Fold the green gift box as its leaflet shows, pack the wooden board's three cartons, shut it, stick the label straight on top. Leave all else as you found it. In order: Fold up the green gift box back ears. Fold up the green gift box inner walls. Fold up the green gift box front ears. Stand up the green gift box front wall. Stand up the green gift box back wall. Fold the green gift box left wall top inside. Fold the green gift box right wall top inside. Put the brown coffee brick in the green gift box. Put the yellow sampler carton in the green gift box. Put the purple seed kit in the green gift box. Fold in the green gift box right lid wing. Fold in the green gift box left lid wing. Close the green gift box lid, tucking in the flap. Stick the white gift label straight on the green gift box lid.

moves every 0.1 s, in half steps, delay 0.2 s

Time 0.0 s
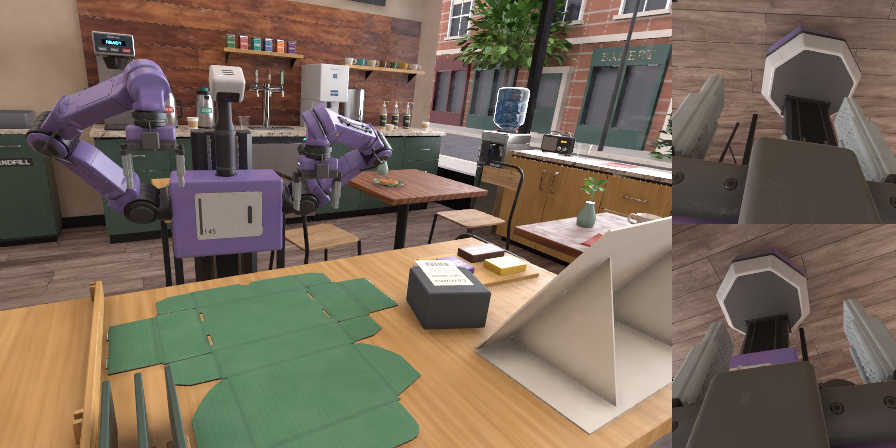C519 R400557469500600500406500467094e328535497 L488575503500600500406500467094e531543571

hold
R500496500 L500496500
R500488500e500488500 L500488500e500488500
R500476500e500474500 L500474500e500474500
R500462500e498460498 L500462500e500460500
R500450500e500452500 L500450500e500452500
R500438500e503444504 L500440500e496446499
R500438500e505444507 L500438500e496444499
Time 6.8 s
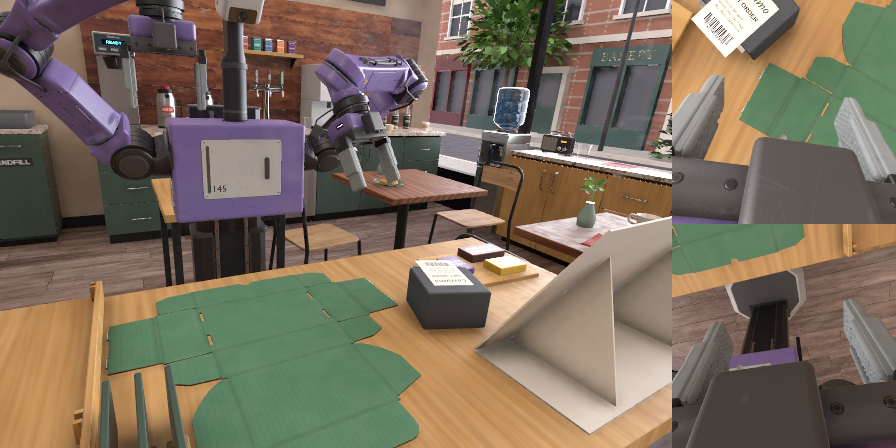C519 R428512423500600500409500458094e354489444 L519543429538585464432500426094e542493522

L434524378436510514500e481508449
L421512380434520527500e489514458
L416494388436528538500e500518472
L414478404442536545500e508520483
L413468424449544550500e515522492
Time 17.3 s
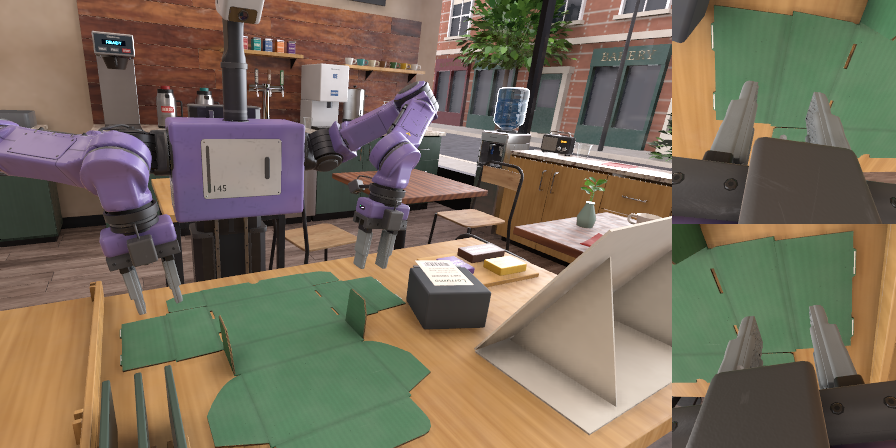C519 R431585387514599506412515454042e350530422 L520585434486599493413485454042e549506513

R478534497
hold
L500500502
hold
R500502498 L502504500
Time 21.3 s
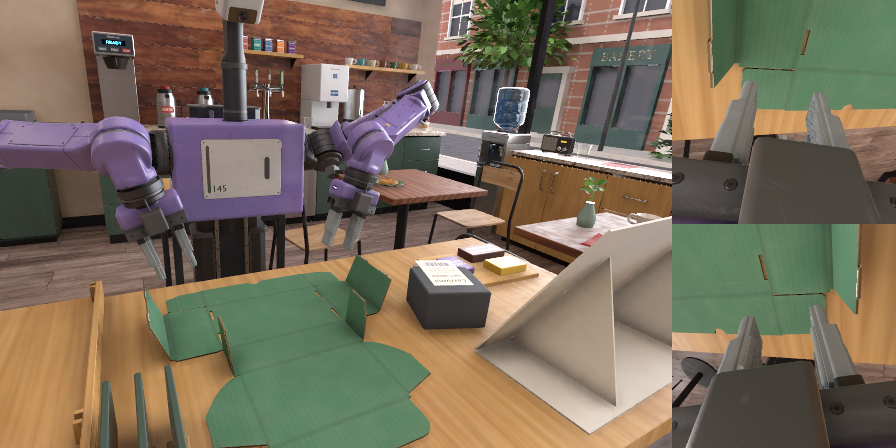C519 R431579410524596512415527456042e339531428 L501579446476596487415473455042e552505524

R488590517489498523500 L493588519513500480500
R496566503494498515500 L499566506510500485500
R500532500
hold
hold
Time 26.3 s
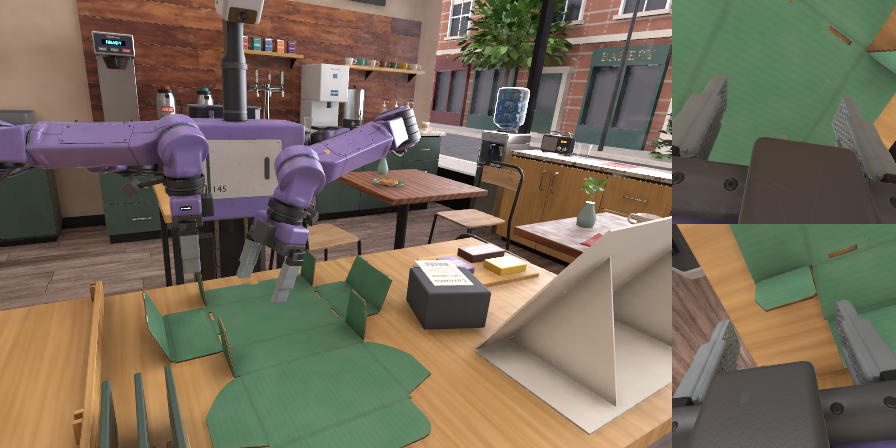C519 R433581421501600502539502408082e349531422 L467589409471594485431490571089e534520484

R500562500e498536498 L493560491490524497500e496540487
R500542502 L489538494
R500520502 L479516491
L469510488500500500500
R499502496 L466510483
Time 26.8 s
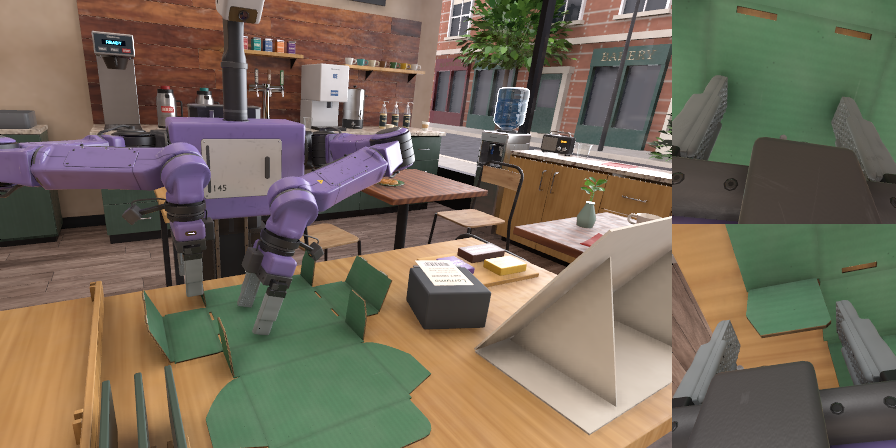C519 R433592421500600500546500411082e349538421 L465600405470594484454500589089e531531479

L476510487
hold
hold
hold
hold
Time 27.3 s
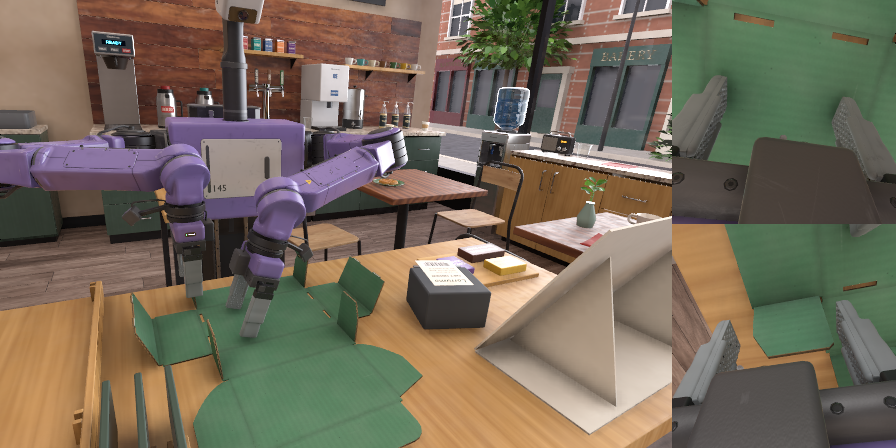C519 R433593421500600500546500411082e349539421 L460600403470594484454500589089e527531476

hold
hold
hold
R501502496
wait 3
R498500498 L500516502
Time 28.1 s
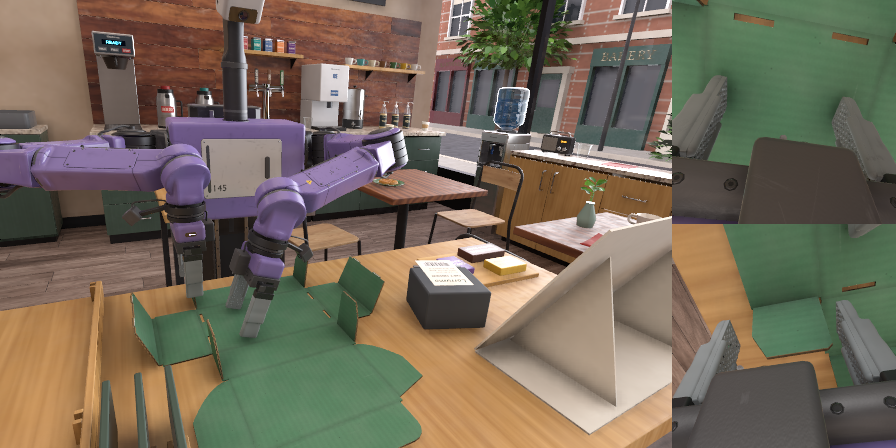C519 R433593421500600500546500411082e349539421 L460600403470594484454500589089e527532476

L503522504
L505522505
hold
hold
hold
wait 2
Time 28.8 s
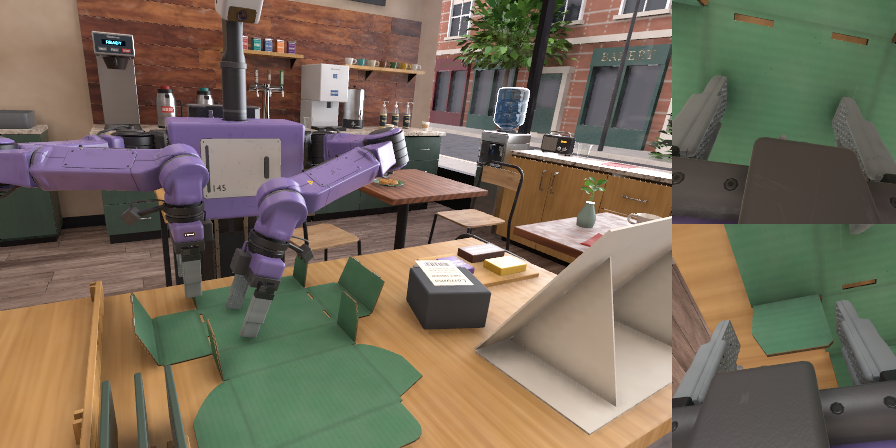C519 R432593421500600500546500411082e349538421 L460600403469594484454500589089e528532477

R504500499
hold
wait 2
R513502482
R520500468500498500500
R523492465
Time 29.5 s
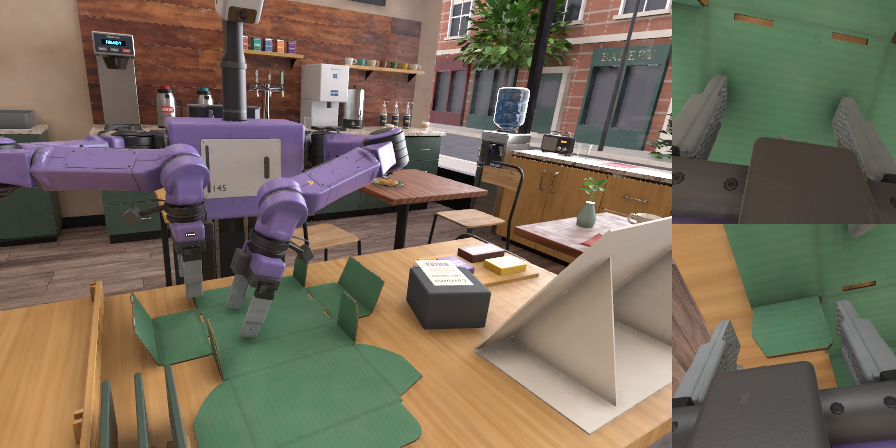C519 R433593421500600500546500411082e349538421 L460600403469594484454500589089e528532477

R518482472
R516472470
R519470464
R523472453e521494493
R527476447
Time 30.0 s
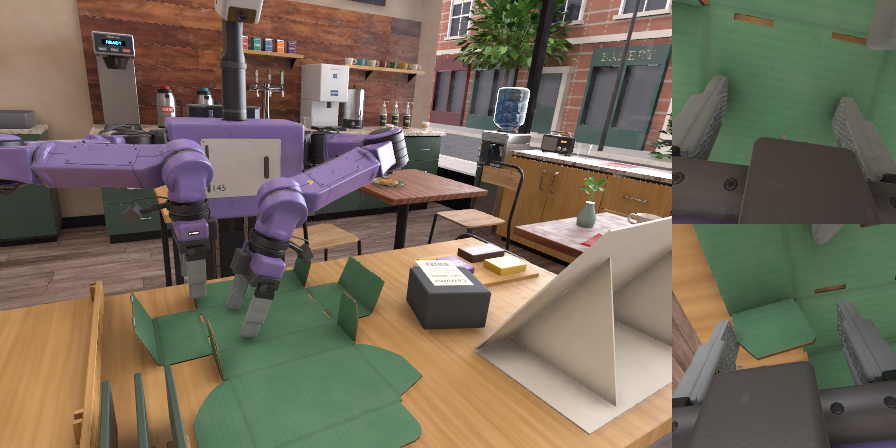C519 R436589415500600501547501412084e353537420 L460600403469594483454500589089e528532477

R530486441
R530494441
R530506441
R528514443
R527524449e527518492
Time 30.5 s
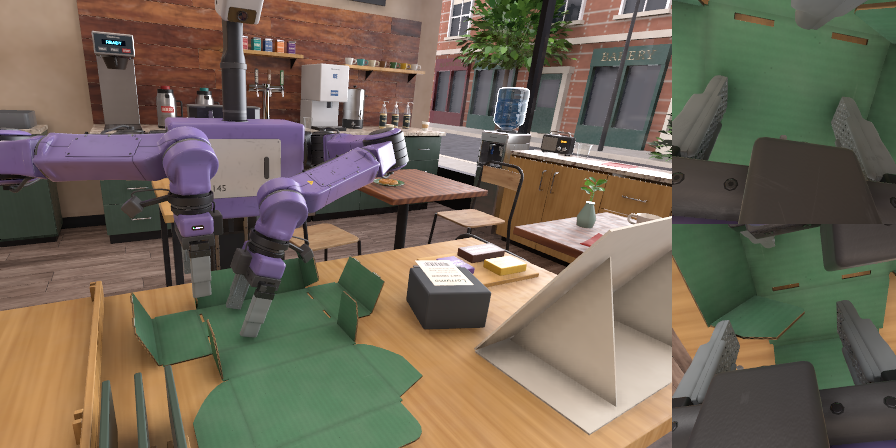C519 R442583405500600501547501412083e359535418 L460600403469594483454500589089e528532477

R522528455e523520493 L506516503
R516524470e513520496 L508476501
L510430501
L506386501500498498500e502444514
R500512498 L494376511e502444516
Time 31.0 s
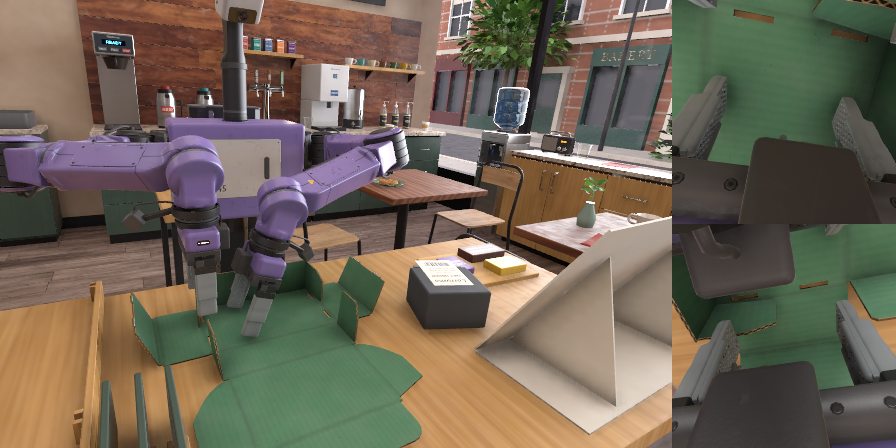C519 R447586396500600501547501412083e366536416 L461598404470594484454500589089e528532477

L479414539e509450521
L465464566e515460524
L467530562e514488514
L481574534e510522499
L497602504
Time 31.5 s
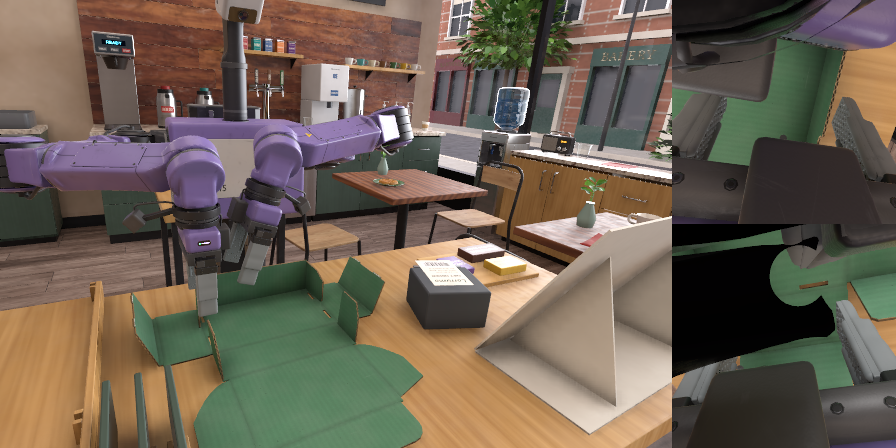C519 R447586396500600501547501412082e366537416 L457579412471594483453501588089e530520481

L506604487
L508590485
L508568487
L505540491
L503524494
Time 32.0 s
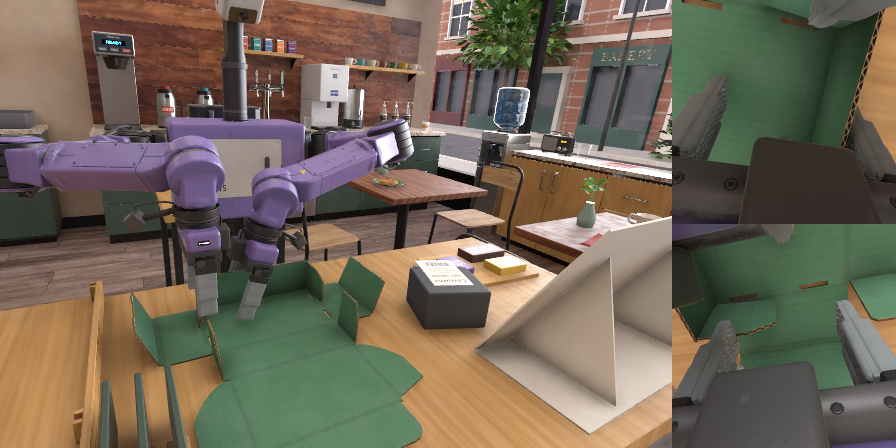C519 R447586396499600501547501412082e366537416 L456599413470594484453500588089e530527479

hold
hold
hold
hold
R506488489
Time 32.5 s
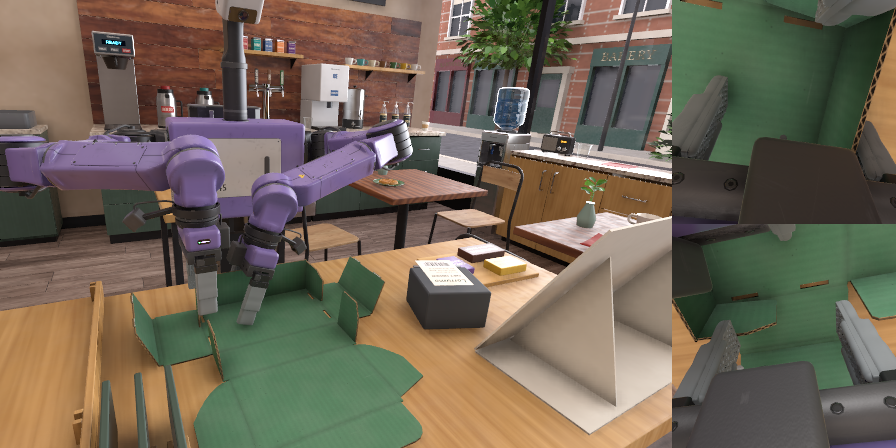C519 R446585396500600500547500412082e366537416 L456600412471594482453503588088e530528479

R511466479
R522454457
R533464438
R538482424e564498492
R541496419e570510493
R541512419
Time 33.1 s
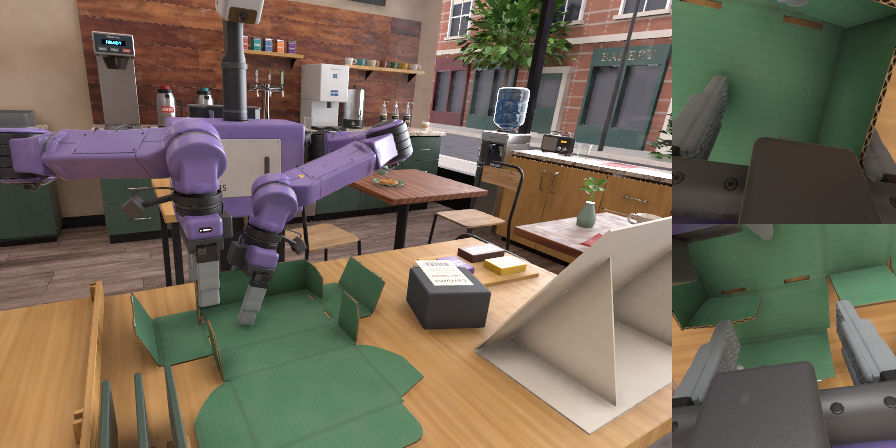C519 R449579391500600500547500412082e370533416 L457600412471594482453503588089e530528479

R539530422500500500500
R527568447
R511598475
R495586505e482542496
R485546520
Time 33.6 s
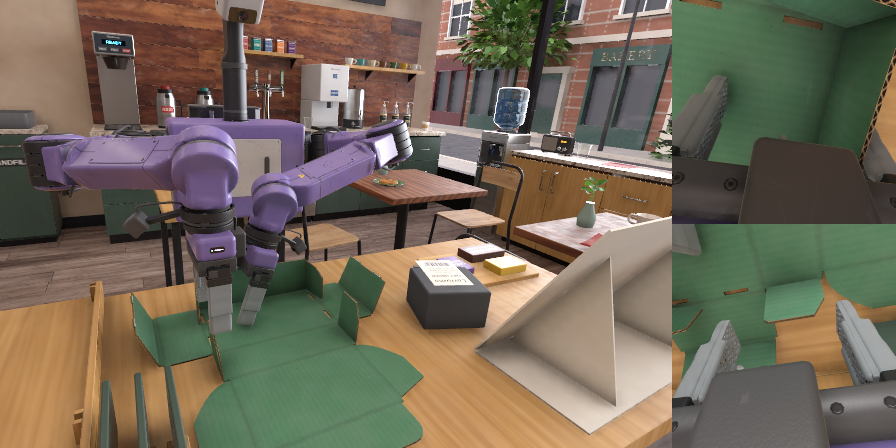C519 R458582375500600500547500412082e385536415 L457600412471594482453503588089e530528479

R485506522
R487488520
R489480525
R484476530
R479478539
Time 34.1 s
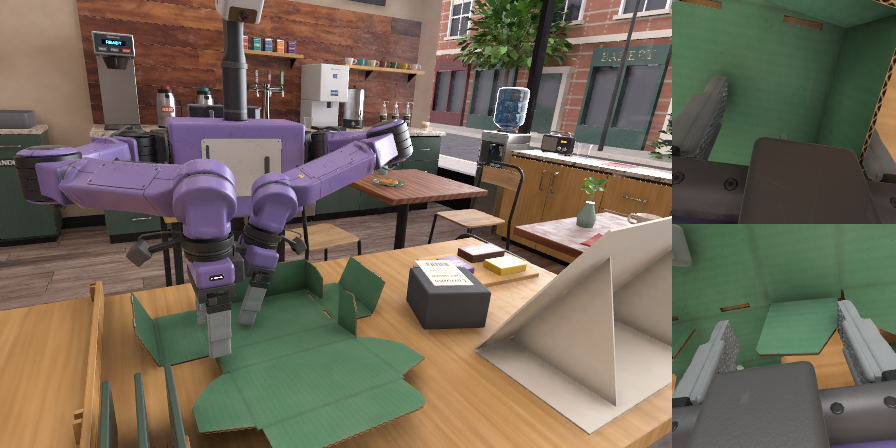C519 R456590378501600499547499412084e380540414 L457600412471594482453503588089e530527479

R474482545
R473492551e463494503
R473500553
R473510551
R474516547
